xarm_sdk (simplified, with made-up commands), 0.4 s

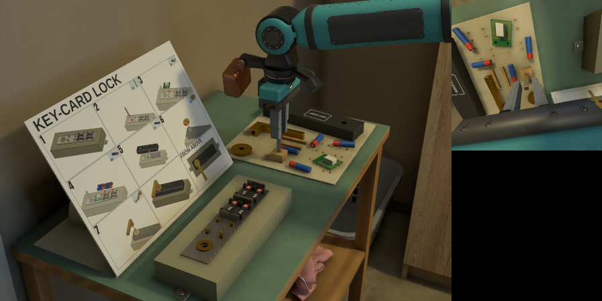R 693 -32 80, -1 0 -100, 8 100 0, 22. Camera 321 1074 701, 36 -79 -50, -92 -40 -2
arm.set_servo_cartesian([693.2, -31.8, 79.6, -179.7, -0.3, 175.1])
arm.set_gripper_position(174)

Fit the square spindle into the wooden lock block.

arm.set_servo_cartesian([692.6, -31.7, 76.8, -179.7, -0.2, 175.1])
arm.set_gripper_position(4)
